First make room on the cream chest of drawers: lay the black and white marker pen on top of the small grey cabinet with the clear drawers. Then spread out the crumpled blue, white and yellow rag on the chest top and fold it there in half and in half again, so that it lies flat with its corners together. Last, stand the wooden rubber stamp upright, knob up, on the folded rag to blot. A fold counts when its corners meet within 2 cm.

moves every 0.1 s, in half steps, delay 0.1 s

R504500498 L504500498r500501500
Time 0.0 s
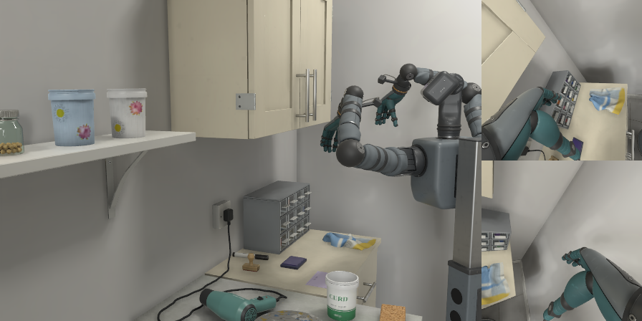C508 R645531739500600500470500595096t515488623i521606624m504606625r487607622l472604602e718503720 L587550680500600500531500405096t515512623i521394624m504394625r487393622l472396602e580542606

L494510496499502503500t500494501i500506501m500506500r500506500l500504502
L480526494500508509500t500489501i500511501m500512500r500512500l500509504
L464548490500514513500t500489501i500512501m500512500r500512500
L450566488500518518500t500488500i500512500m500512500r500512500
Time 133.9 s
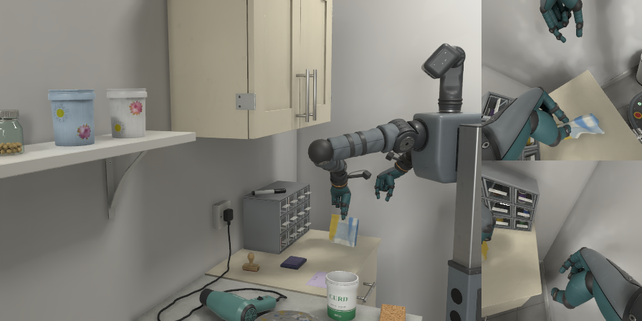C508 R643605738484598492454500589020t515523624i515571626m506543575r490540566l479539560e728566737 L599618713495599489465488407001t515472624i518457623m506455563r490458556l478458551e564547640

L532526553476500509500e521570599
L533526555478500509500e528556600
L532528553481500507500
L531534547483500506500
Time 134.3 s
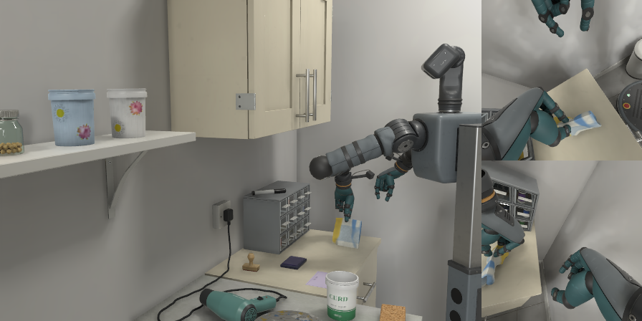C508 R643606738484598492454500589020t515523624i515571626m506543575r490540566l479539560e728566737 L605624724489595471467469411001t515472624i518457623m506455563r490458556l478458551e569562659

L528540544486500507500
L524544540489500505500
L520542533493500503500
L517540525
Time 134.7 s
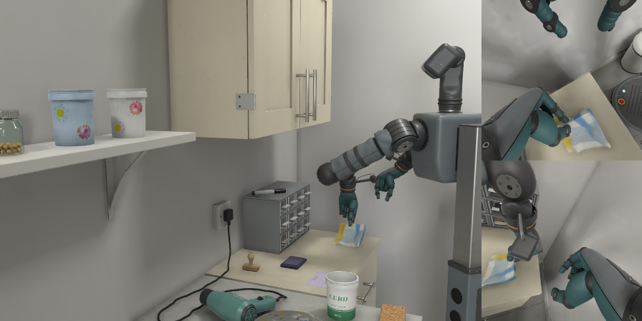C508 R643606738484598492454500589020t515523624i515571626m506543575r490540566l479539560e728566737 L611633734485590460468457415001t515472624i518457623m506455563r490458556l478458551e578570675

L515536522499500503500
L513536518
L510534517
R502500499 L509530514
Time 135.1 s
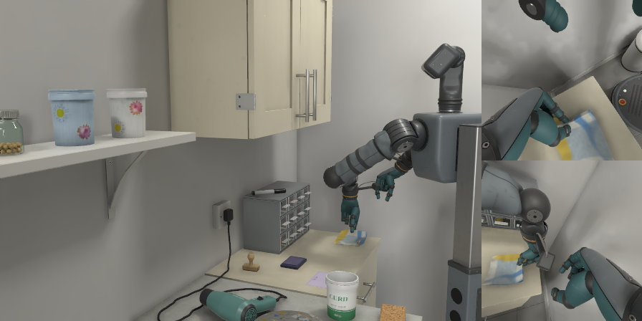C508 R643605738484598492454500589020t515523624i515571626m506543575r490540566l479539560e728566737 L614641739484589457469455416001t515472624i518457623m506455563r490458556l478458551e584574681

L508516507
L504504500
hold
hold
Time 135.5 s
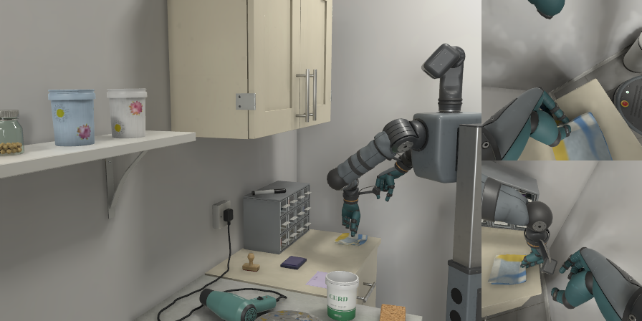C508 R643606738484598492454500589020t515523624i515571626m506543575r490540566l479539560e728566737 L615645741484589458469455416001t515472624i518457623m506455563r490458556l478458551e587576683

hold
hold
L497480499508496498500
L495460498515492495500
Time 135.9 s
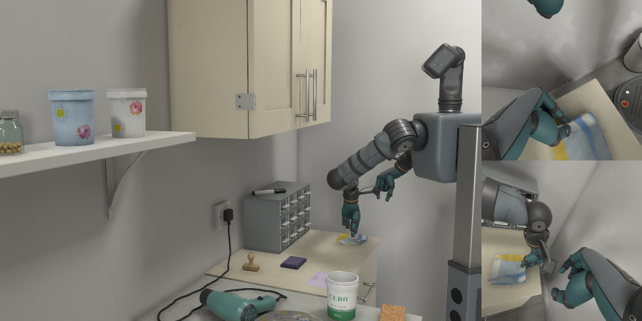C508 R643606738484598492454500589020t515523624i515571626m506543575r490540566l479539560e728566737 L615645741484590458469456416001t515472624i518457623m506455563r490458556l478458551e587576683

L490444498522490494500
L489434501523486493500
L487430502523482493500
L481432502522478496500
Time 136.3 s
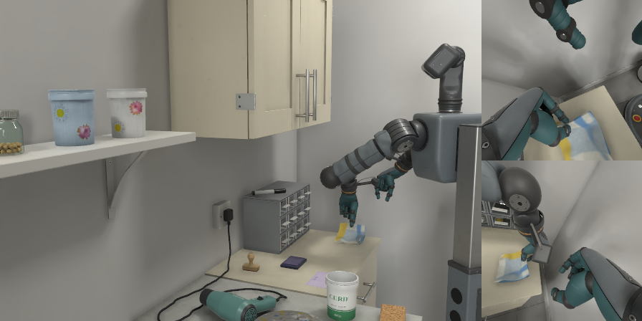C508 R643606738484598492454500589020t515523624i515571626m506543575r490540566l479539560e728566737 L613633742492596473476472407001t515472624i518457623m506455563r490458556l478458551e580573675

L477434507521472497500
L473438509519470498500
L470448508518468500500
L470460508516466501500
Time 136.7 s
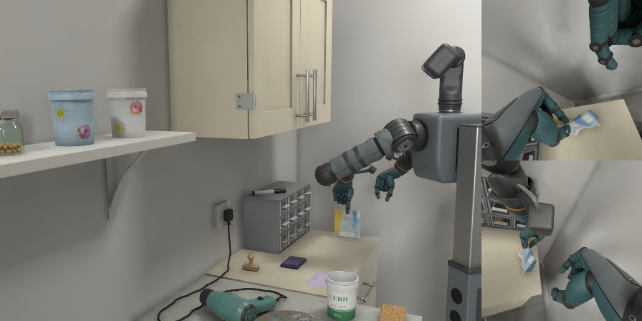C508 R643606738484598492454500589020t515523624i515571626m506543575r490540566l479539560e728566737 L608619744499599487495487401001t514472624i518457623m506455563r490458556l478458551e574569668

L469478510513466500500
L468490511512466501500e499500498
L467498509510466502500e501502502
L471498509509468505500
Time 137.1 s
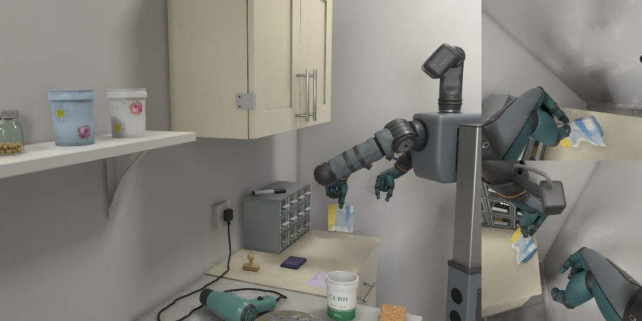C508 R643606738484598492454500589020t515523624i515571626m506543575r490540566l479539560e728566737 L600615747500600498521498402001t514472624i518457623m506455563r490458556l478458551e573568665

L478498506506474504500
L487498504505482502500
L495498503
L500500500501498502500
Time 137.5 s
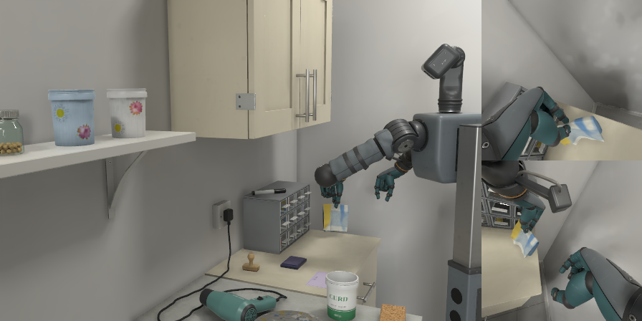C508 R643606738484598492454500589020t515523624i515571626m506543575r490540566l479539560e728566737 L596615749499600502538502407001t514472624i518457623m506455563r490458556l478458551e573569665

hold
L503500496500500500500
hold
L502498499
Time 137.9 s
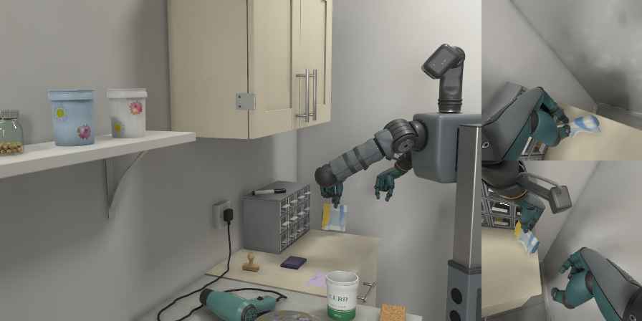C508 R643606738484598492454500589020t515523624i515571626m506543575r490540566l479539560e728566737 L595615749499600502538503408001t514472624i518457623m506455563r490458556l478458551e574570665

L502498499
hold
hold
hold
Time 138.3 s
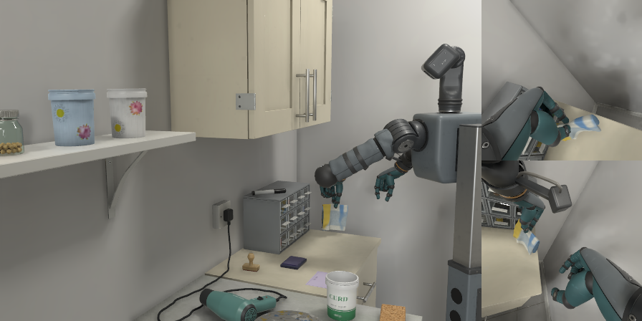C508 R643606738484598492454500589020t515523624i515571626m506543575r490540566l479539560e728566737 L595615749499600502538503408001t514472624i518457623m506455563r490458556l478458551e573570665

hold
hold
hold
hold
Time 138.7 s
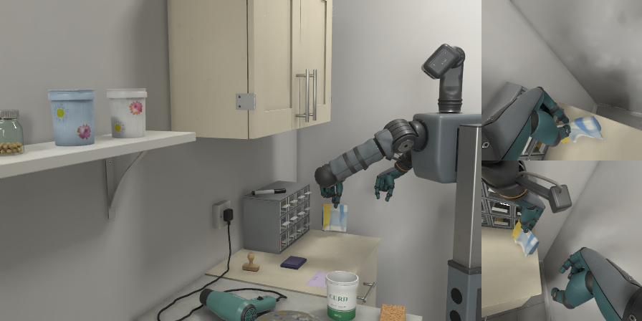C508 R643606738484598492454500589020t515523624i515571626m506543575r490540566l479539560e728566737 L595615749499600502538503408001t514472624i518457623m506455563r490458556l478458551e573570665

hold
hold
hold
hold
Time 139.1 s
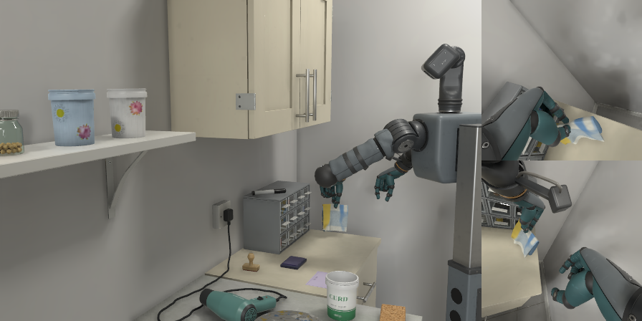C508 R643606738484598492454500589020t515523624i515571626m506543575r490540566l479539560e728566737 L595615749499600502538503408001t514472624i518457623m506455563r490458556l478458551e573570665

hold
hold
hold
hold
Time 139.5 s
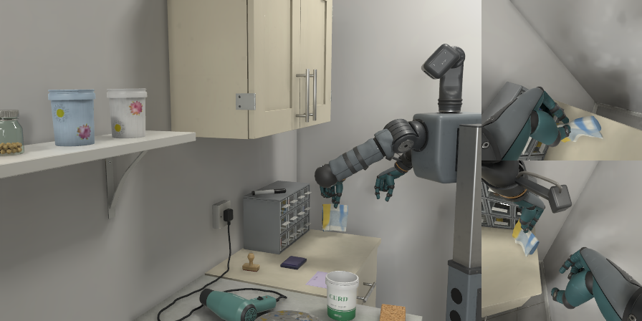C508 R643606738484598492454500589020t515523624i515571626m506543575r490540566l479539560e728566737 L595615749499600502538503408001t514472624i518457623m506455563r490458556l478458551e573570665

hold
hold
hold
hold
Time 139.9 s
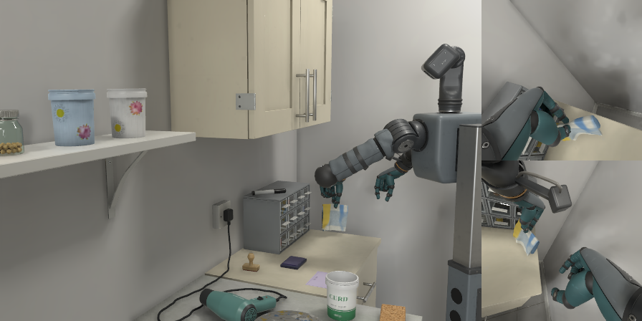C508 R643606738484598492454500589020t515523624i515571626m506543575r490540566l479539560e728566737 L595615749499600502538503408001t514472624i518457623m506455563r490458556l478458551e573570665

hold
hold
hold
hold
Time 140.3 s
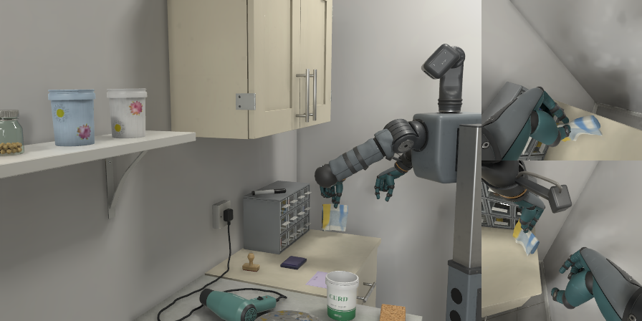C508 R643606738484598492454500589020t515523624i515571626m506543575r490540566l479539560e728566737 L595615749499600502538503408001t514472624i518457623m506455563r490458556l478458551e573570665

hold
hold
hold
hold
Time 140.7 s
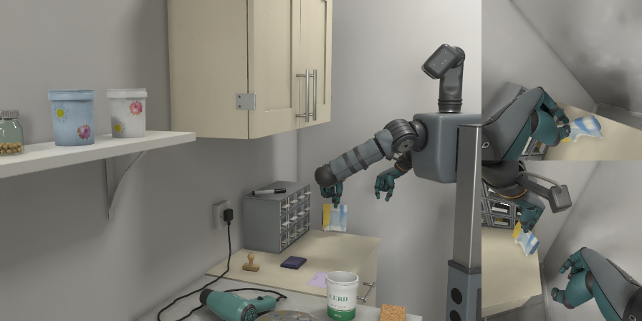C508 R643606738484598492454500589020t515523624i515571626m506543575r490540566l479539560e728566737 L595615749499600502538503408001t514472624i518457623m506455563r490458556l478458551e573570665

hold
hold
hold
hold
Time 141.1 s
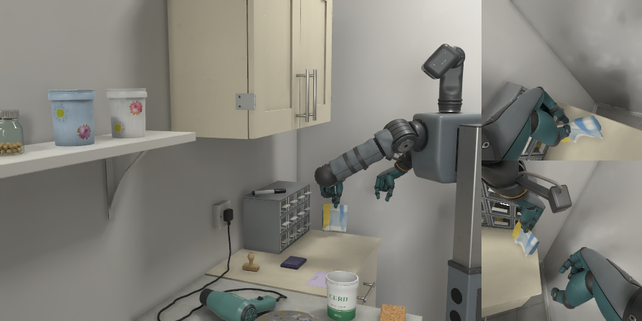C508 R643606738484598492454500589020t515523624i515571626m506543575r490540566l479539560e728566737 L595615749499600502538503408001t514472624i518457623m506455563r490458556l478458551e573570665

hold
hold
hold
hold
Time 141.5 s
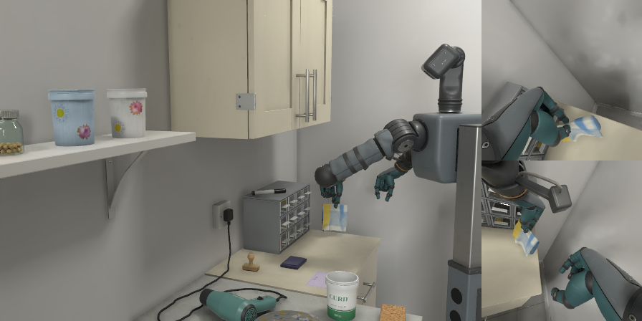C508 R643606738484598492454500589020t515523624i515571626m506543575r490540566l479539560e728566737 L595615749499600502538503408001t514472624i518457623m506455563r490458556l478458551e573570665

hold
L504506489506500504500
L506514480514500506500
L511520468522500509500
L515524457526500512500
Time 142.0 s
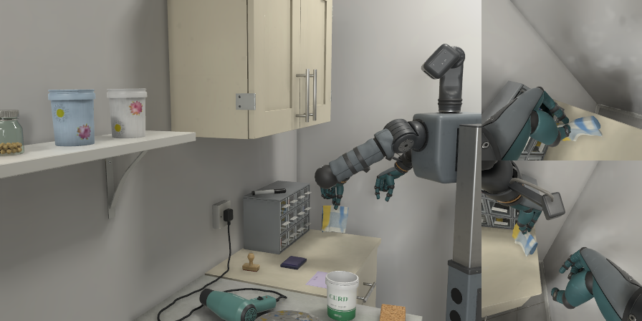C508 R643606738484598492454500589020t515523624i515571626m506543575r490540566l479539560e728566737 L596616748497600507538508408001t514472624i518457623m506455563r490458556l478458551e573570662

L519524447525500510500
L518524440522500509500
L518522440520500510500
L518522440518500509500
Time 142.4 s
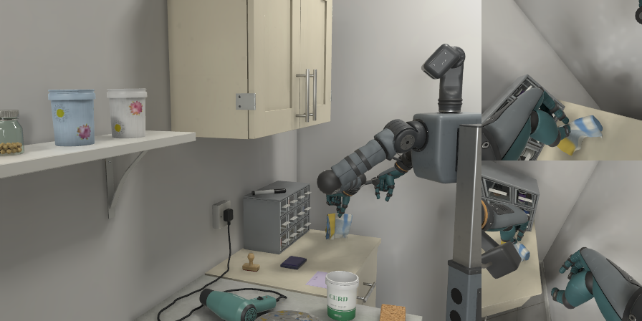C508 R643606738484598492454500589020t515523624i515571626m506543575r490540566l479539560e728566737 L598621737489596526537528411001t514472624i518457623m506455563r490458556l478458551e573572648

L519524442517500507500e508500456
L517528443517500507500e510500462
L516532446514500506500
L515536448512500506500
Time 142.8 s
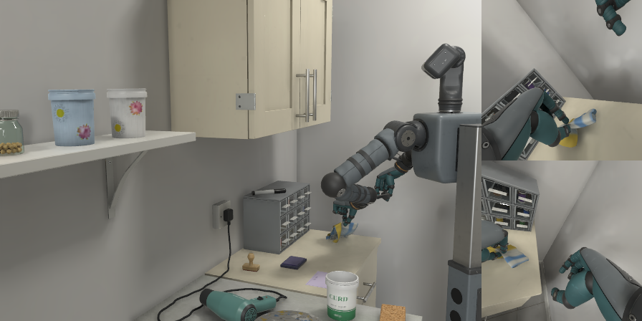C508 R643606738484598492454500589020t515523624i515571626m506543575r490540566l479539560e728566737 L601627725484591538535541416001t514472624i518457623m506455563r490458556l478458551e575572638

L512538456509500505500
L511538464506500504500
L510536471504500503500
L508534476
